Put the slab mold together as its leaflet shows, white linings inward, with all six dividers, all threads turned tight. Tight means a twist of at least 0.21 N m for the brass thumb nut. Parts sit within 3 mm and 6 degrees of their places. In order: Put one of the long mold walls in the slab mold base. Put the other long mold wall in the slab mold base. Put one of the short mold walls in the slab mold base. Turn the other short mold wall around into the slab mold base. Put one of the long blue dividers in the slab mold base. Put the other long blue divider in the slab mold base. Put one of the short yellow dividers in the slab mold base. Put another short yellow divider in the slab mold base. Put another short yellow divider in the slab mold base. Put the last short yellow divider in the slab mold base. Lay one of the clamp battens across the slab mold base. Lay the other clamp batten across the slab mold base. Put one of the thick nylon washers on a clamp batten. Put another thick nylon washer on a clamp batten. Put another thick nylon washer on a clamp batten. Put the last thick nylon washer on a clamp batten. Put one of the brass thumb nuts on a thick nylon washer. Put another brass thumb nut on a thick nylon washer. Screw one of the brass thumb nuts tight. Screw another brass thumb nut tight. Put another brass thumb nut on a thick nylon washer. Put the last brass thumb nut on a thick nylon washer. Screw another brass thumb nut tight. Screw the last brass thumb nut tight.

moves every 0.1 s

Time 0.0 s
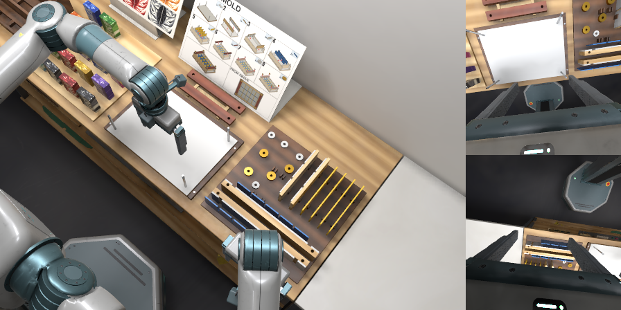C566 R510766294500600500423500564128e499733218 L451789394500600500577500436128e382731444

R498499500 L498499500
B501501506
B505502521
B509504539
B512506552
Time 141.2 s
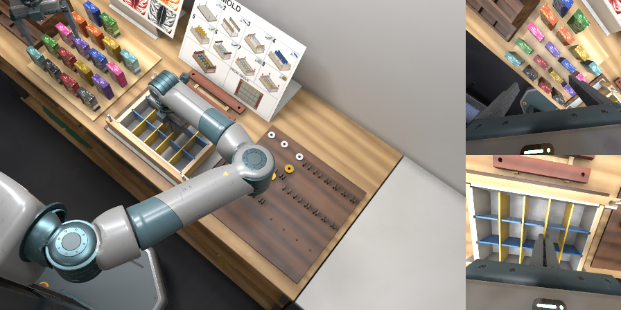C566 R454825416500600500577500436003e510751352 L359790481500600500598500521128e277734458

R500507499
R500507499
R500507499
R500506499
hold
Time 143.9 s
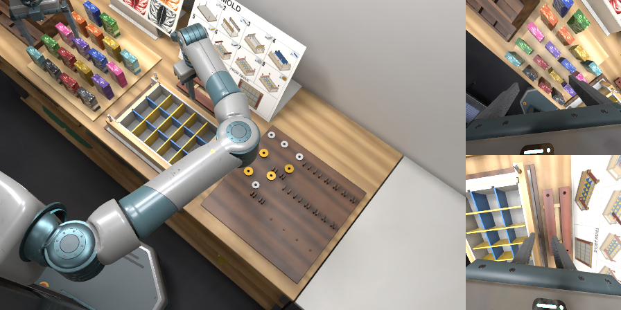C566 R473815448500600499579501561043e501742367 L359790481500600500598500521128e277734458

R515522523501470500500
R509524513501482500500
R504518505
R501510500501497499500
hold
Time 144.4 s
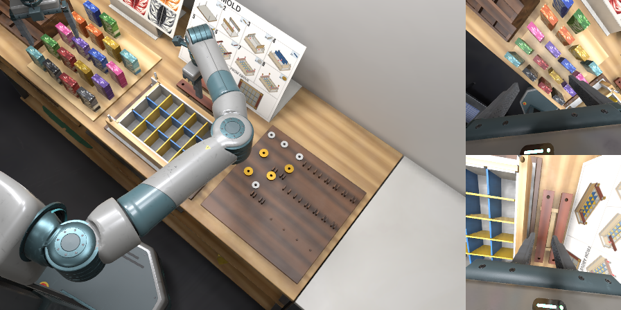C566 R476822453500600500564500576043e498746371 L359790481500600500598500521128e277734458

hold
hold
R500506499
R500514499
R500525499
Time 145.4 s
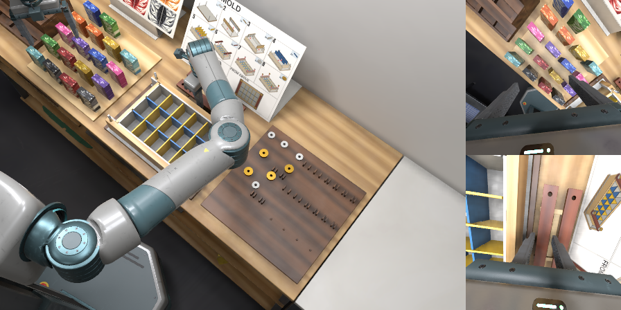C566 R476838453500600500564500576043e496754371 L359790481500600500598500521128e277734458

R500511499
hold
hold
hold
hold
R500501499500500500460
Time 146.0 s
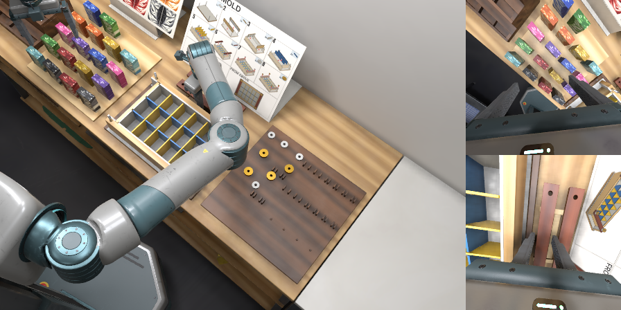C566 R476839453500600500564500576043e495756371 L358790481500600500598500521128e277734458

R500501499501500500460
R500501499501500500460
R500501499501500500490
R500501499500500500490
R500501499500500500490
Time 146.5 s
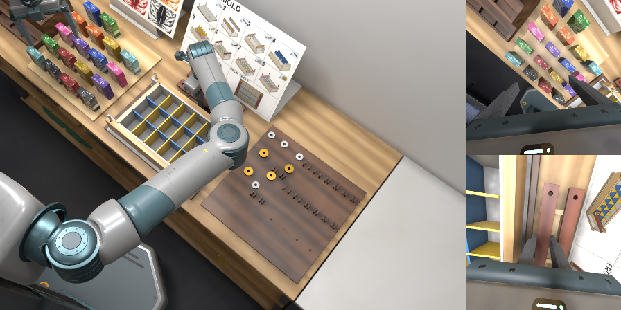C566 R476839453500600500564500576031e495756371 L358790481500600500598500521128e277734458

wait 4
R500490499
R500478498
R500458499
R500443497500501500500
R500433491500505500500e509463496
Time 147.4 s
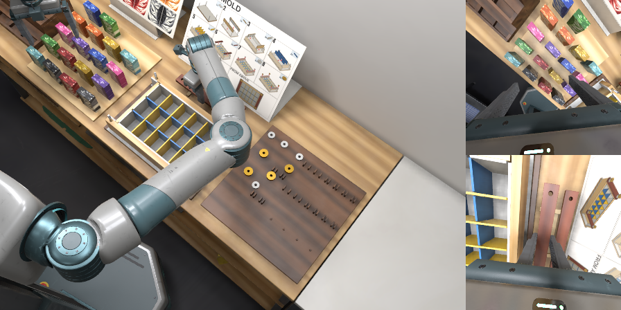C566 R476832453500600500564500576031e497751371 L359790482500600500598500521128e277734458

R500433482500512500500
R501442467500524500500
R503456453500535501500
R504470443500542501500
R504480438499546501500
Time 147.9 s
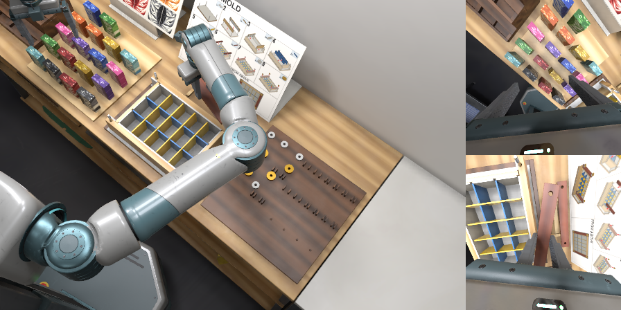C566 R476809443501600501583499556031e506739360 L358790481500600499598500521128e277734458

R503486437499547501500
R503488437499548501500
R503489437499548501500
R503489437499548501500e521495452
R503491437499548501500e518493450
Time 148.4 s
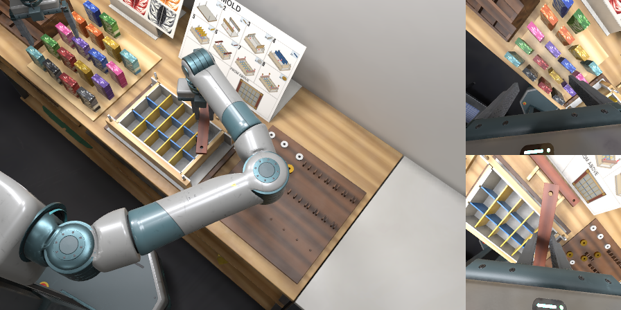C566 R478803416500600501599500488031e517737340 L359790481500600500598500521128e277734458

R503494439499546501500e516497452
R502507446499541501500e512504458
R501519457499533500500
R501527472499522500500
R500527484
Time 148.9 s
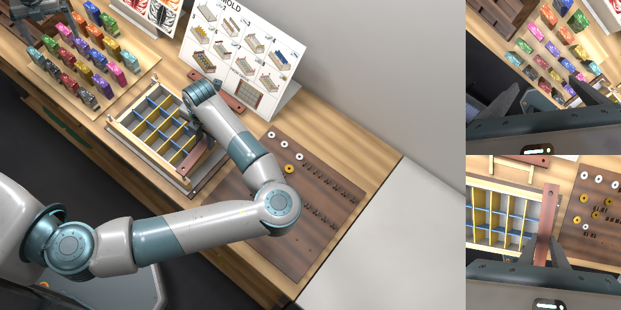C566 R479807396500600500579500439031e522738323 L359790481500600500598500521128e277734458

R500518493
hold
R500503499500501500500
hold
hold
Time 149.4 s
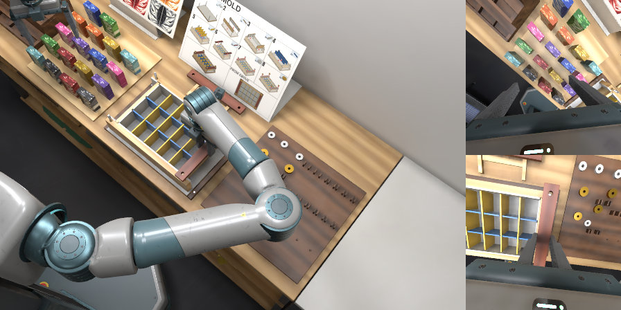C566 R479811395500600500577500436031e522740322 L359790481500600500598500521128e277734458

R499499499
R499500499
R499502498
R499504498
R499505498
R500506499
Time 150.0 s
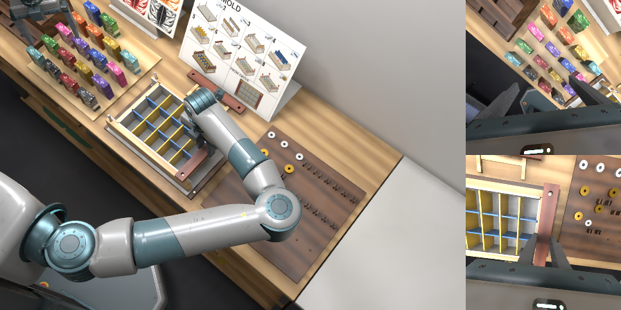C566 R479813395500600500577500436031e522741322 L359790481500600500598500521128e277734458

R500507499
R500507500
R499507499
R499506499
R499506499
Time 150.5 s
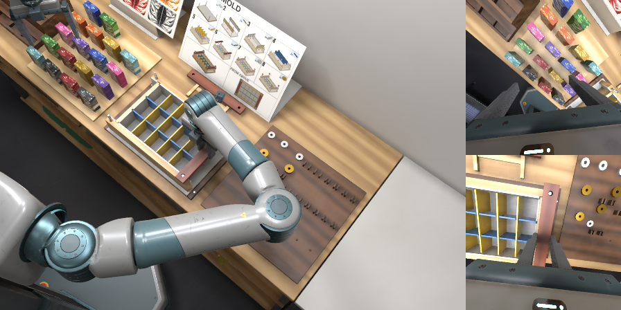C566 R479816395500600500577500436031e522742322 L359790481500600500598500521128e277734458

R499506499
R500507499
R500507499
R500507499
R499507499
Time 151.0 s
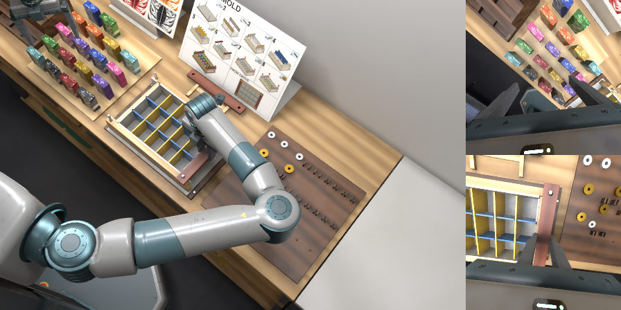C566 R479819395500600500577500436031e522744322 L359790481500600500598500521128e277734458

R499507499
R499507499
R500506499
R500504499
hold
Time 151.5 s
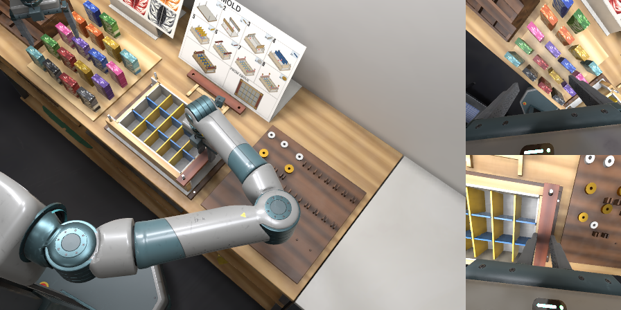C566 R479822395500600500577500436031e522746322 L359790481500600500598500521128e277734458

hold
R499501499500500500515
hold
hold
R500499500
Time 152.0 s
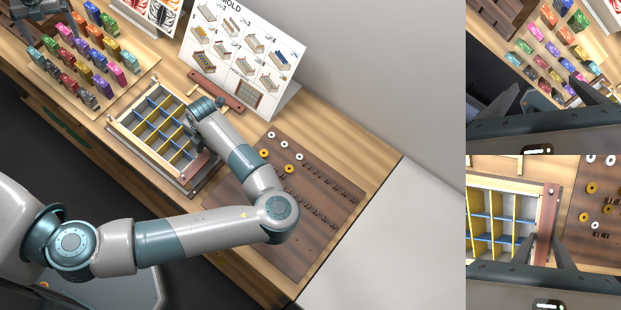C566 R479822395500600500577500436046e522746322 L359790481500600500598500521128e277734458

hold
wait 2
R499489500500499500500
R500480504500497500500
R501476521500486500500e497486519
R503480540500473500492
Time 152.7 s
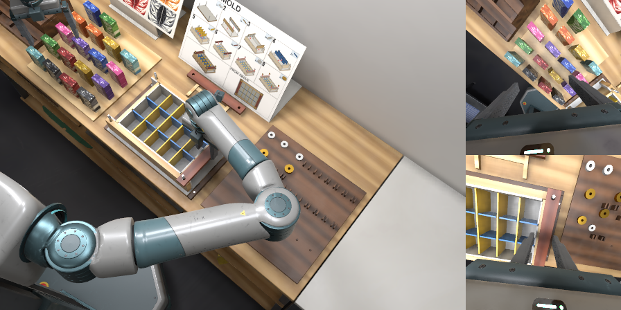C566 R479817398500600500581500442046e522744323 L359790481500600500598500521128e277734458

R504488558500462500500
R505495567500456500500
R504499570501454500500
R505501571501453500500
R505501571502452499500
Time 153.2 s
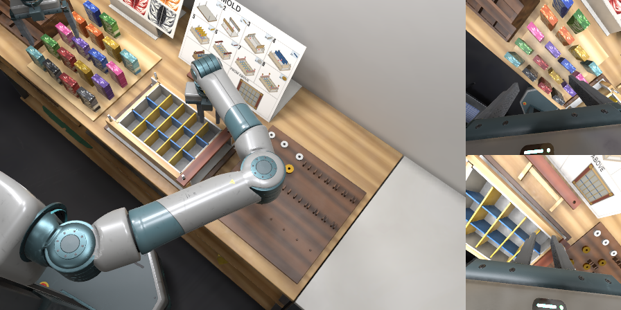C566 R481816425499600499600501499038e515742344 L359790481500600500598500521128e277734458

R505501571502452499500
R505501571502452499500
R505502571501453499500
R505505568501455499500
R505508562501458499500
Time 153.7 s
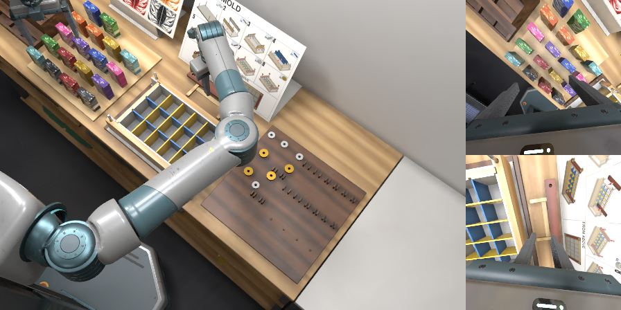C566 R483817451500600499584501555038e500743368 L359790481500600500598500521128e277734458

R504514545501469500500
R502518527502481499500
R502515511
R502509503502497499500
hold
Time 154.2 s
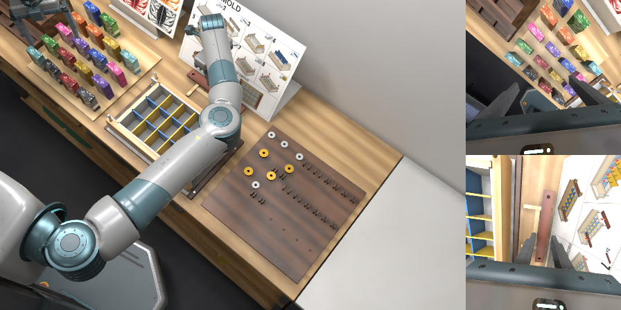C566 R484822463500600500565500576038e491746378 L359790481500600500598500521128e277734458

R500500499
R500499499500500500500
hold
R500499498
R500503498
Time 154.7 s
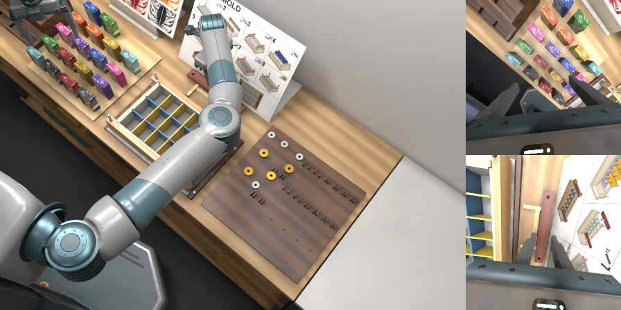C566 R484822464500600500565500576038e490746378 L358790481500600500598500521128e277734458

R500509498
R500520498
R500530498
R500535498
R500533499
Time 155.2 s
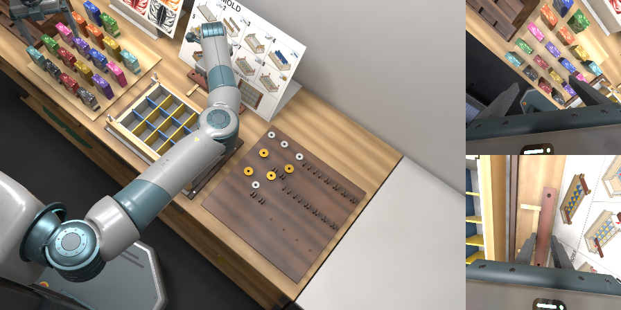C566 R484832463500600500565500576038e489751379 L359790481500600500598500521128e277734458

R500528498
R500521499
R500515498
hold
hold
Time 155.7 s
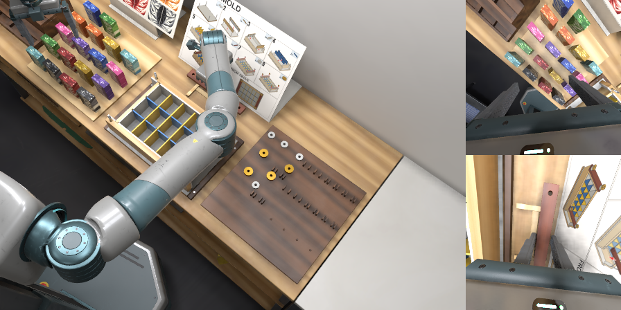C566 R484840463500600500565500576038e487756379 L359790481500600500598500521128e277734458

hold
hold
R500499498500499500462
hold
hold
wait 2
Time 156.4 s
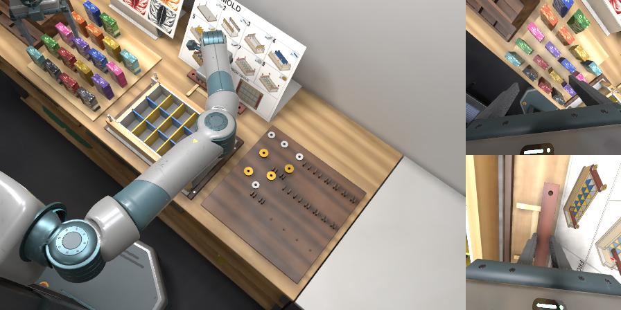C566 R484840463500600500564500577031e487756379 L359790481500600500598500521128e277734458

hold
R500488499
R499475499
R498455498
R495441496500498500500
R486436489500491500500
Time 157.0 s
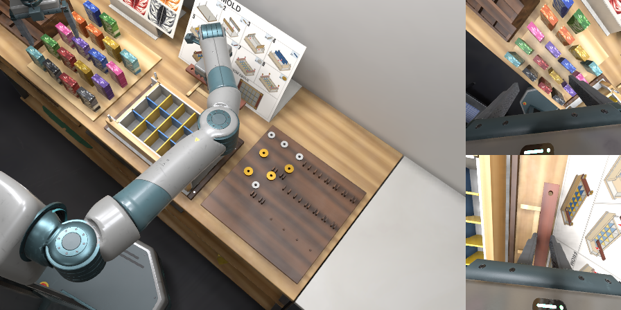C566 R484829463500600500564500577031e490750378 L359790481500600500598500521128e277734458

R475438482500483500500e513466492
R460451474500473500500e514471489
R449464468499466501500
R440476465499460501500
R435482466499457501500
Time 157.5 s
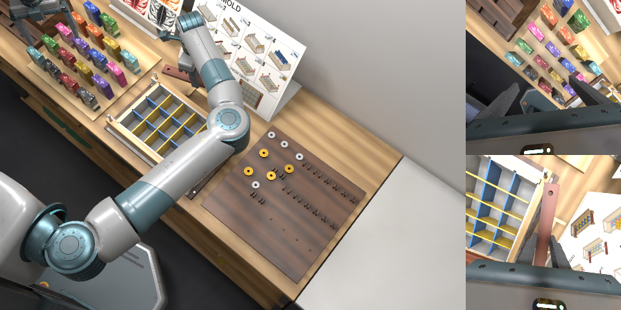C566 R468810454501600501533499594031e496738373 L358790481500600500598500521128e277735458

R432484471499455500500
R430484475499453500500
R428484481499452500500
R428484487499451501500
R429486494499451501500
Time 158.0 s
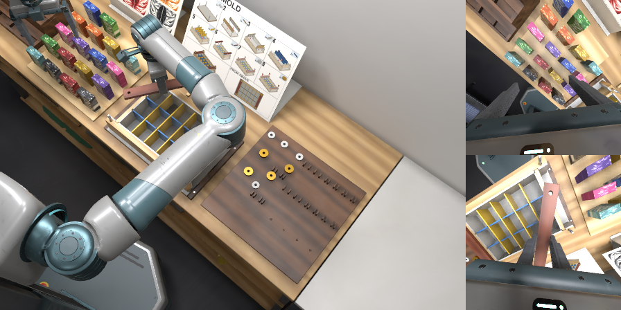C566 R441804445501600501469500595031e492735377 L359790481500600500598500521128e277735458

R432490499499453500500
R443504501500460500500
R456519501500470500500
R473528500500481501500
R486528500
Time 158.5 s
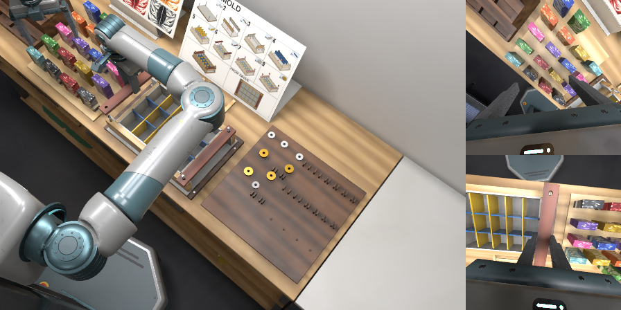C566 R419807446501600500426501567031e480737387 L358790482500600500598500521128e277735458

R495519499
hold
hold
hold
hold
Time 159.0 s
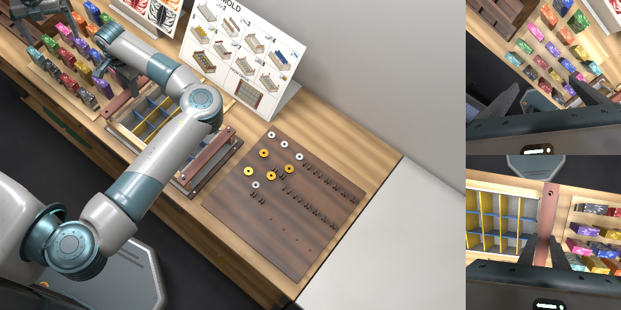C566 R418812446500600500424500564031e480740387 L358790481500600500598500521128e277735458

hold
R501501499
R501503499
R501505499
R501505499
R501506498
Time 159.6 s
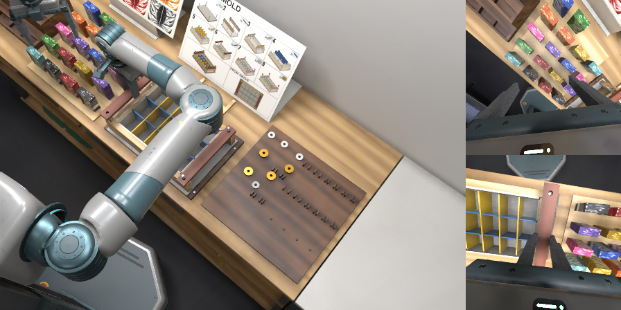C566 R418813446500600500424500565031e480741387 L358790481500600500598500521128e277735458

R500506498
R500507498
R500507499
R500507499
R501506499
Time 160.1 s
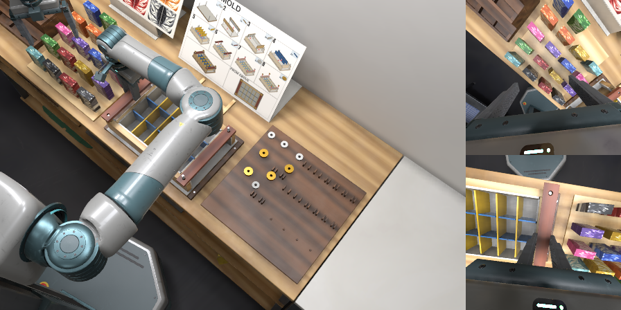C566 R418816446500600500424500565031e480743387 L358790481500600500598500521128e277735458

R501506499
R501506498
R500507498
R500507498
R500507499
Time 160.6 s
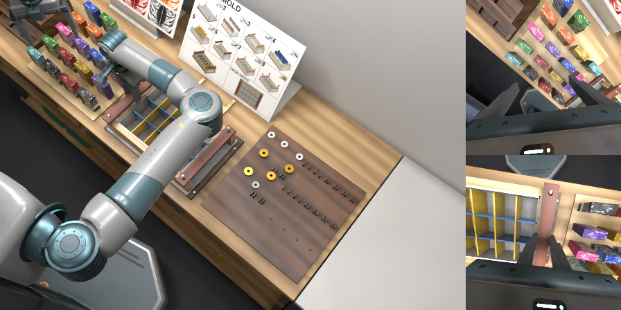C566 R418819446500600500424500565031e480745387 L358790481500600500598500521128e277735458

R500506499
R500506499
R500506499
R501505499
hold
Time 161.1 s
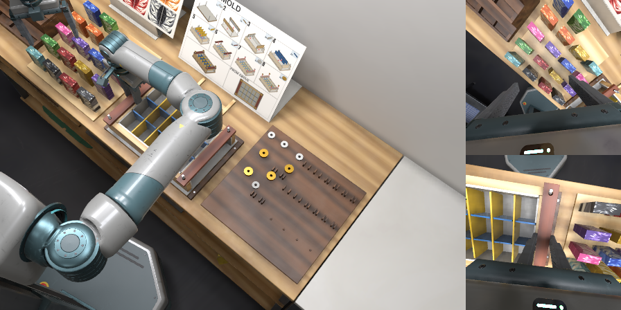C566 R418822446500600500424500564031e479747387 L358790481500600500598500521128e277735458

hold
R500501498500500500515
hold
hold
hold
hold
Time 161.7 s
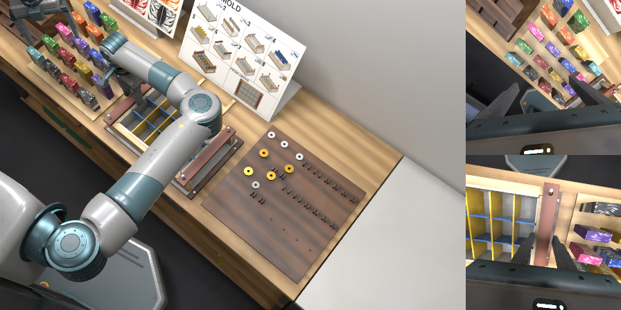C566 R418823446500600500424500564046e479747387 L359790482500600500598500521128e277735458

hold
R501489499
R505480498
R521476495
R539479490501500500490
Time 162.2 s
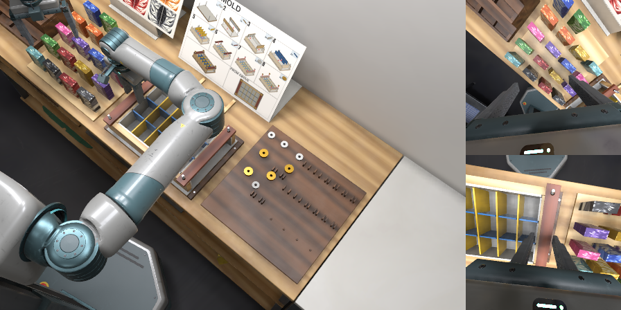C566 R421818446500600500424500564046e481744387 L358790482500600500598500521128e277735458

R555487486
R564493484500500500500
R568497483
R569499483e535495464
R569499483
